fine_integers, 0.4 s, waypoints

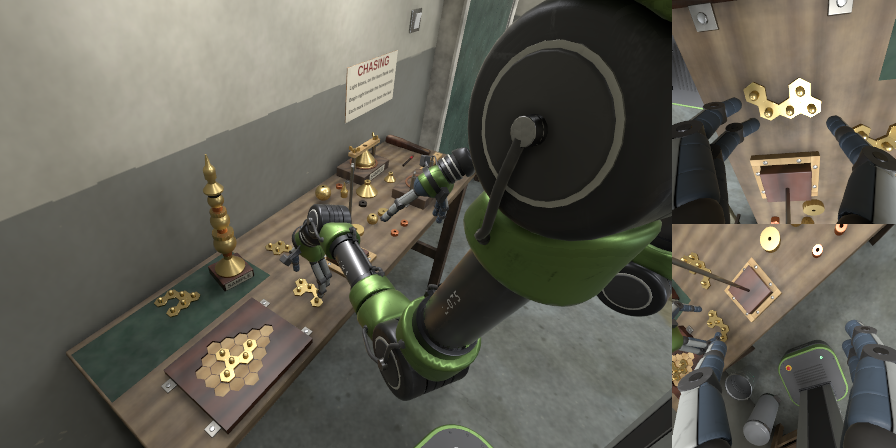R 474 -122 213, 32 6 -95, -32 -93 -17, 126, tips 0 -75 146, 12 74 147, -12 74 147. L 577 115 50, -1 0 -100, 99 11 -1, 84, tips 0 57 145, 12 -54 147, -12 -35 147. Base. Camera 22 461 736, 63 -48 -61, -59 -80 2
47410,-12220,21329,-29429,5318,-4644,12610,0,-7485,14559,1152,7363,14674,-1151,7363,14674,57730,11473,4975,-20958,-23302,35,8429,0,5718,14535,1152,-5379,14696,-1151,-3462,14678,0,0,0

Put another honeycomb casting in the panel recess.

47372,-12197,21346,-29431,5316,-4651,12610,0,-7483,14560,1151,7360,14675,-1152,7360,14675,57714,11474,4712,-20955,-23365,12,8241,0,5518,14535,1152,-5392,14689,-1151,-3467,14671,17,-15,0
